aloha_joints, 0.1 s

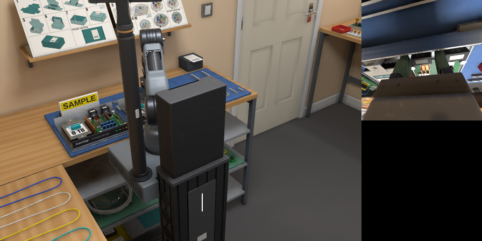R joints 25 44 89 0 47 -24, 527 -215 911, 1 0 -100, -2 -100 0, 54. Torso joints 536. Base. Camera -1031 608 1810, 72 -46 -52, -55 -83 -2
[0.432, 0.762, 1.558, 0.003, 0.817, -0.418, 0.57, 0.536, 0.000, 0.000, 0.000]

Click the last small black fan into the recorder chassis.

[0.429, 0.731, 1.553, -0.006, 0.858, -0.409, 0.57, 0.536, 0.000, 0.000, 0.000]
